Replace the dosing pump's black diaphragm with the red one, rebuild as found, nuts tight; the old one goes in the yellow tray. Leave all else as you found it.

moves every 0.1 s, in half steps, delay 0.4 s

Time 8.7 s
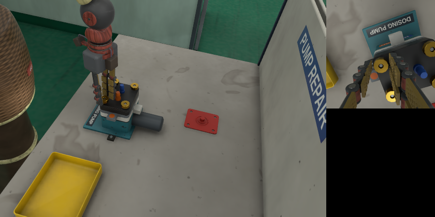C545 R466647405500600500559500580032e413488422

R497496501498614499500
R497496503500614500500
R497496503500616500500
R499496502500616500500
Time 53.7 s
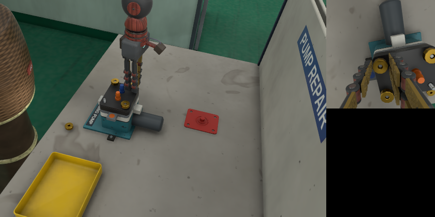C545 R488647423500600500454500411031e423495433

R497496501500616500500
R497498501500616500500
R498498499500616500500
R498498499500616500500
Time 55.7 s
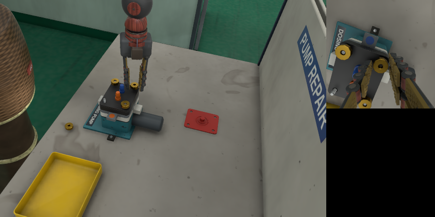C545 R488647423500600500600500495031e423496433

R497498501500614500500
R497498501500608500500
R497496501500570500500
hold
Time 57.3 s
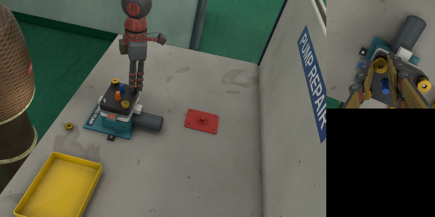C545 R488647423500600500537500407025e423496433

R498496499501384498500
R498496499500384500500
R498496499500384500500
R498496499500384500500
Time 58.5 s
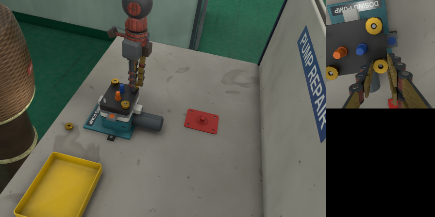C545 R489647423500600500525500597025e423496433

R496494499500384500500
R496494499500384500500
R497494497500384500500
R497494497500384500500
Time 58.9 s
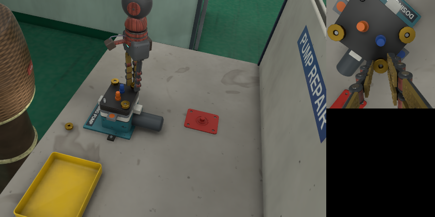C545 R489647424500600500436500577025e423496433

R497494497500386500500
R497492497500386500500
R499492497500384500500
R499494497500384500500
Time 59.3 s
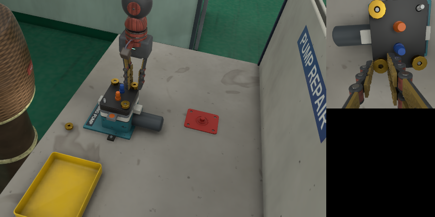C545 R489647424500600500400500504025e423496433

R498494499501392498500
R498494499501430498500
hold
R498496499
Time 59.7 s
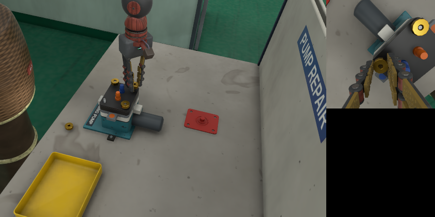C545 R488646424500600500430500429025e422495433

hold
R498494499
R498478499
R498460499500502500500
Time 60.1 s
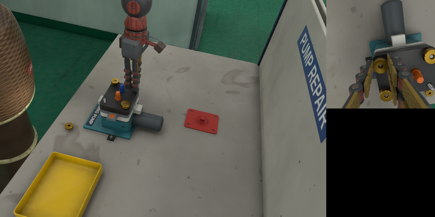C545 R488646423500600500464500407025e422495433

R498452499498514499500
R488456502500530500500
R451470509500538500500
R409486514500538500500
R386496517500538500500
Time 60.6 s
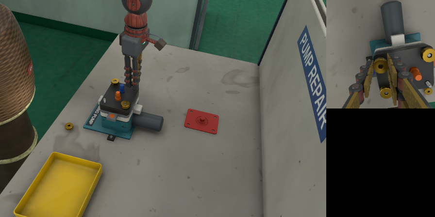C545 R489641423500600500462500407025e419492433

R383498519499538502500
R390510517501538503500
R397524515501538503500
R407544513501538503500
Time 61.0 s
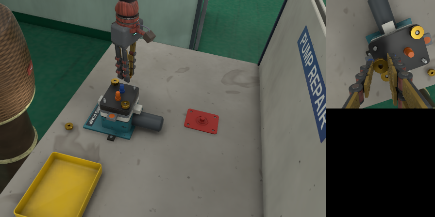C545 R476636425501600500440501420025e408484435

R420560512499538502500
R439580508499538502500
R459594505500538500500
R475604503500538500500
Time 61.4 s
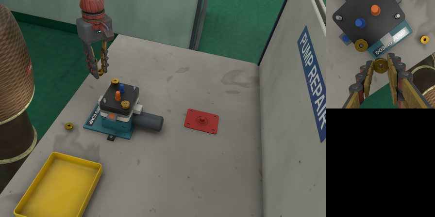C545 R454640428501600500420501440025e401481436

R488602502500538500500
R494586500500538500500
R496566499499538497500
R498542499499538497500
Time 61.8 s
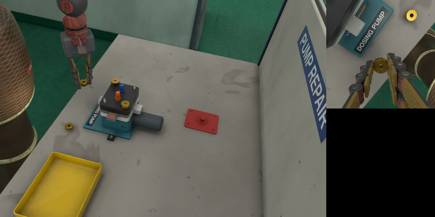C545 R443658430500600500406500465025e411493434

R497526501501534498500
R498510499500522500500
hold
R500498500
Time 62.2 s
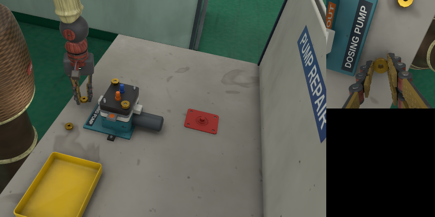C545 R442676430500600500400500492025e421505433

hold
R500498500501500498510
R498498499501500498509
R498498499
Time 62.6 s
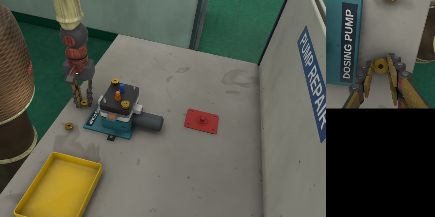C545 R442678430500600500400500505025e422507432

hold
hold
Re516502502
R497494501
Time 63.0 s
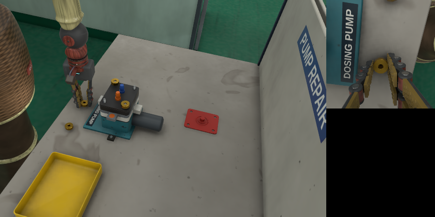C545 R442679430500600500400500505028e422507432

R497480501
R498460499500502500500
R498436499500516500500
R498420499500530500500
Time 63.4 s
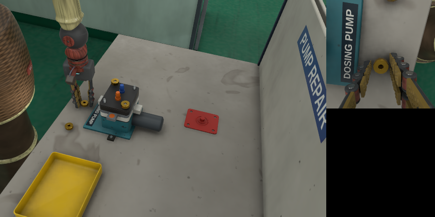C545 R442679430500600500400500505034e422507432

R500414500500538500500
R503416497500540500500
R509418493499540502500
R518420486501538503500
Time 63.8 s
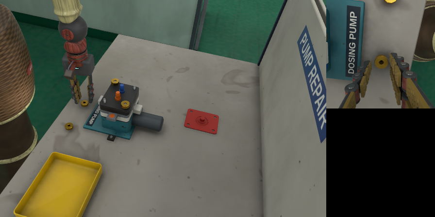C545 R442669430501600500401500513034e415497433

R530424478502538501500
R538434470500540500500
R550446461499540502500
R555458457499538502500
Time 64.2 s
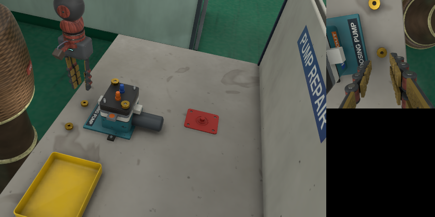C545 R443654429501600500407501537034e407487435

R561472453500538500500
R564482452500540500500
R565490450500540500500
R565494450500538500500
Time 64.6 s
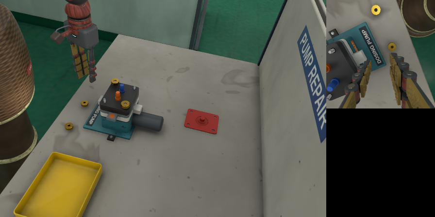C545 R453639422500600500423500564034e401480432

R565496450499538497500
R564498452499538497500
R561502455498538499500
R554508461498538499500
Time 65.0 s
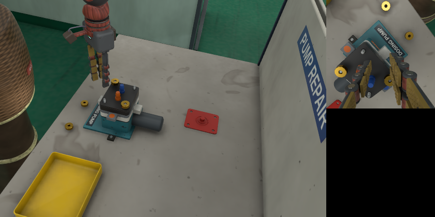C545 R465636414500600500442500581034e406482429

R531518476498540499500
R509522493499536497500
R497514503499522497500
hold
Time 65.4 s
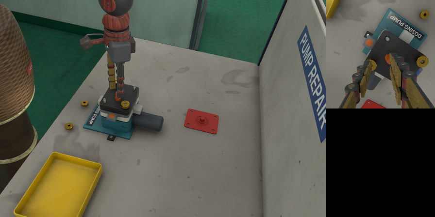C545 R480637402499600500470500595034e415489422

R497496503500502500500
R497498501500500500500
R500500500500500500500
R497508501500506500500
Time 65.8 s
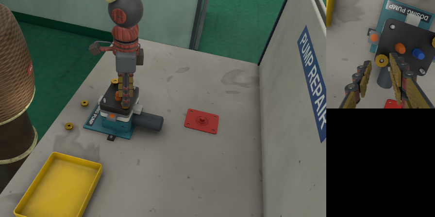C545 R483641400500600500490500600034e417492421

R494518504500510500500
R494518504500508500500
R497512503
R497510501
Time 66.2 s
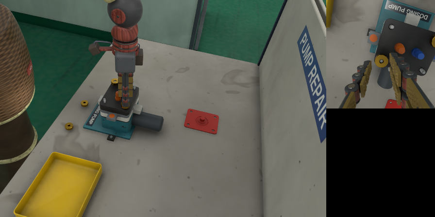C545 R483641400500600500491500600034e418493421

R497510501
hold
hold
R497496503500500500480
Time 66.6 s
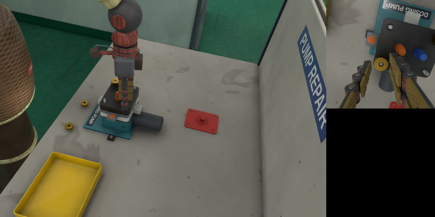C545 R483645400500600500496500600034e420495420

hold
hold
hold
hold
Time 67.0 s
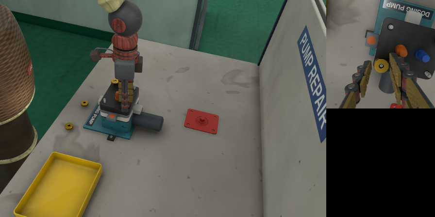C545 R483647400500600500496500600034e420495420

hold
hold
hold
hold
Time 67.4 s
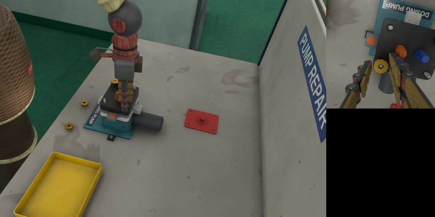C545 R483647400500600500496500600030e420495420

hold
hold
hold
R497496501499460497500
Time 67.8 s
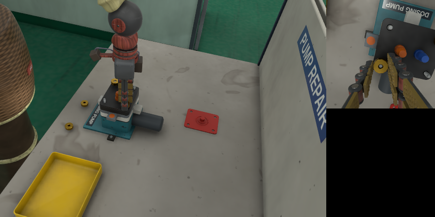C545 R483647401500600500496500600026e420495420

R497496501499420497500
R496496500500400500500
R496496500500398500500
R496496499500396500500
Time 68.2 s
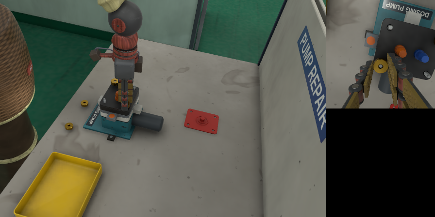C545 R483647401500600500494500600025e420495420

R498496499500396500500
R498496499500398500500
R498496499500398500500
R498496499498398499500
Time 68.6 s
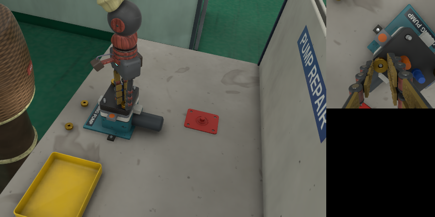C545 R483647401500600500430500572025e420495420

R498496499498398499500
R498496499500398500500
R498496499500396500500
R498496499501396498500
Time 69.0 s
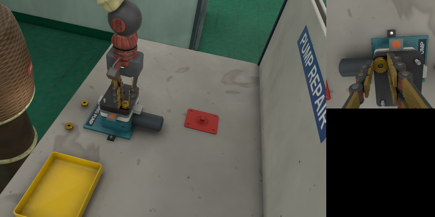C545 R483647401500600500401500516025e420495420

R498496499501404498510
R498496499501438498507
hold
hold
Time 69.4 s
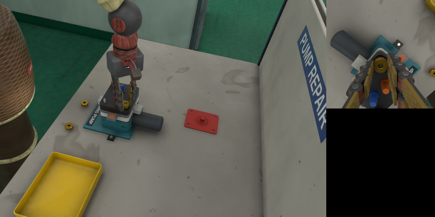C545 R483647401500600500416500445025e420495420

hold
hold
hold
hold
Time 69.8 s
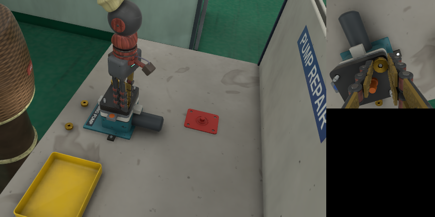C545 R483647400500600500449500414032e420495420

hold
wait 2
R497496503
hold
hold
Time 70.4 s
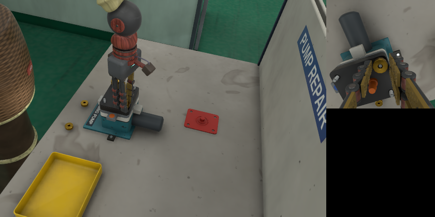C545 R483647401500600501449501414032e420495420

hold
R499496502500546500500
R499496502499592502500
R497496501499612502500
R497498501498614499500
R497496501498616499500
R497496503500616500500
R499496502500616500500
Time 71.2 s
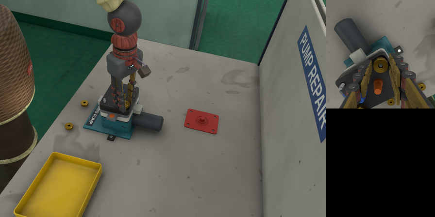C545 R483647401500600500419500442032e420495420

R497498501500614500500
R497496501500614500500
R497496501500616500500
R497496501500616500500
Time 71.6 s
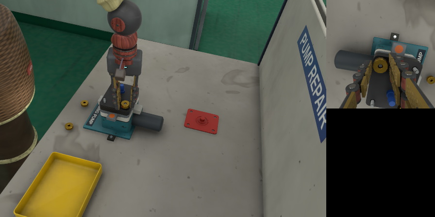C545 R483647401500600500402500521032e420495420

R497496501500614500500
R497496501500614500500
R497496501500616500500
R497496503500616500500
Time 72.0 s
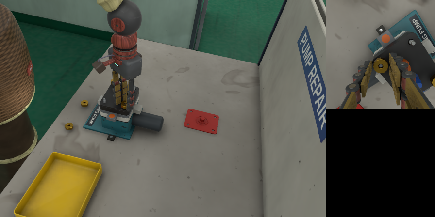C545 R483647400500600500450500587032e420495420

R497496503500614500500
R497496503500614500500
R497496501500616500500
R497498501500616500500
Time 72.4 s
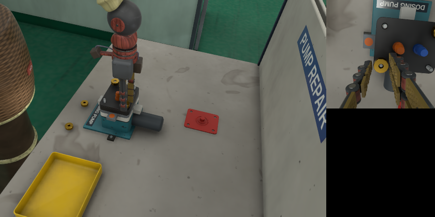C545 R483647400500600500531500595032e420495420

R497498501500614500500
R499496504500614500500
R499496502500616500500
R499496502500616500500
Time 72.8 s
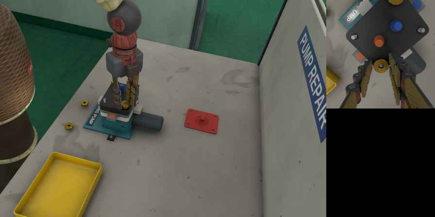C545 R483647400500600500591500541032e420495420

R497496501500614500500
R497496501500614500500
R497496501500614500487
R497496501500616500500
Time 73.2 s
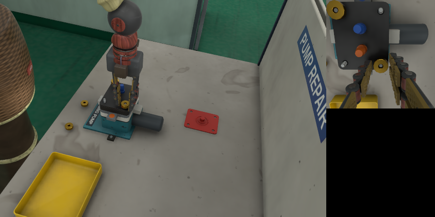C545 R483647401500600500592500460032e420495420

R499496502498608499500
R499496504498568499500
R497498503500526500500
hold
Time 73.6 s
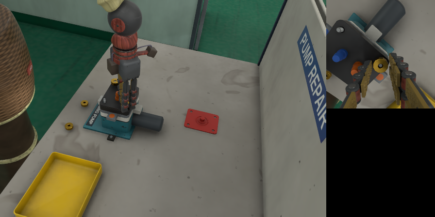C545 R483647400500600500533500406032e420495420

hold
R498496499500500500493
hold
hold
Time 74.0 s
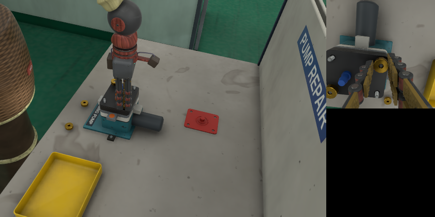C545 R483647401500600500492500400026e420495420

R497496501498452499500
R497496501498406499500
R498496499500386500500
R498496499500386500500
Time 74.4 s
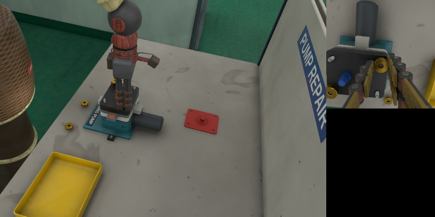C545 R483647401500600500492500400025e420495420

R498496499500384500500
R498496499500384500500
R498496499501384498500
R497496501501386498500
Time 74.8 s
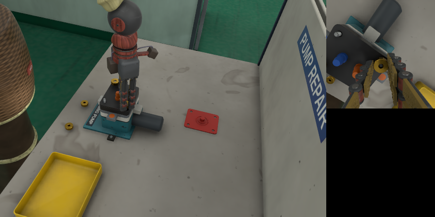C545 R483647401500600500552500415025e420495420

R499496502500386500500
R499496502498384499500
R499496502500384500500
R499496502500384500500
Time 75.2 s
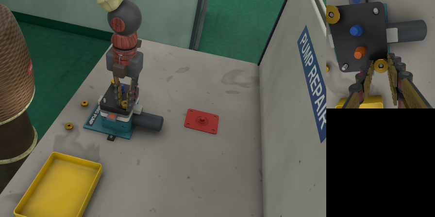C545 R483647401500600500598500482025e420495420

R499496502501386498500
R497496501501386498500
R497496501501384498500
R497496501500384500500
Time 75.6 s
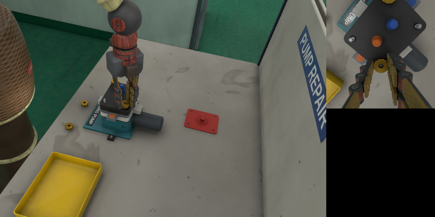C545 R483646400500600500580500560025e420495420

R497496501500386500500
R497496503500386500500
R497496503500384500500
R497496503500384500500
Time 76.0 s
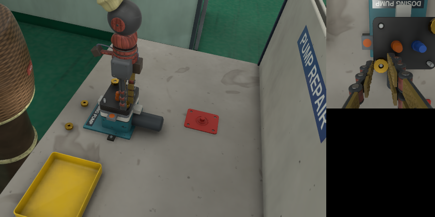C545 R483646400500600500509500600025e420495420

R497496501500384500500
R497496501500386500500
R497496501500386500500
R497496501500384500500
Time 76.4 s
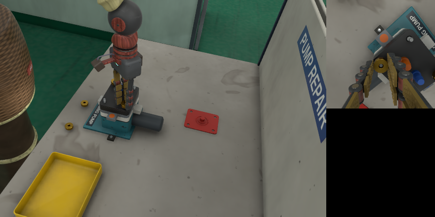C545 R483646400500600500432500574025e420495420

R497496501500384500500
R497496501500384500500
R497496501500386500500
R497496501500392500510
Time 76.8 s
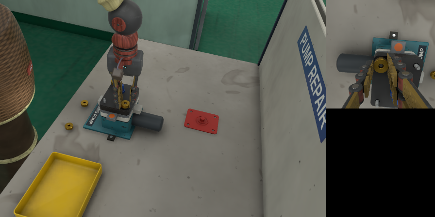C545 R483646401500600500400500500025e420495421

R497496501500430500507
hold
R498496499500496500500
hold
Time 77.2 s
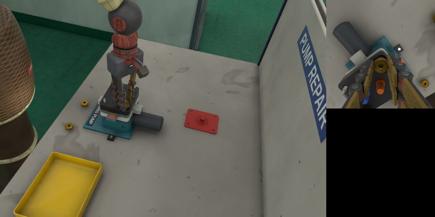C545 R483646401500600500432500426025e420495421

hold
R497496503
hold
hold
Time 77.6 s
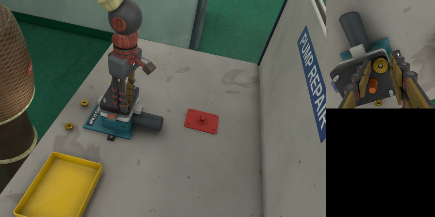C545 R483646400500600500450500414032e420495421

hold
R497496501500546500500
R497496501500592500500
R499498502500614500500
R499498502500616500500
R497496501500616500500
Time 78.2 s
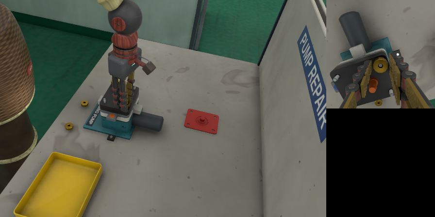C545 R483646401500600500450500414032e420495421

R497496501498614499500
R497496501498614499500
R497498503500614500500
R497496501500616500500
